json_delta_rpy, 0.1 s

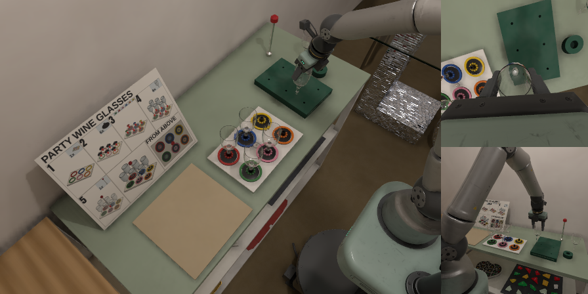R 540 -208 173, 27 -6 -96, -20 -98 0, 54. Camera 232 568 976, 35 -40 -85, -76 -65 -1

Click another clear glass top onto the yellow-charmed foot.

{"arm": {"position": {"x": 6.5, "y": 22.4, "z": -1.1}, "rotation": {"roll": -0.2, "pitch": 0.1, "yaw": 1.1}, "grip": 0.35}}
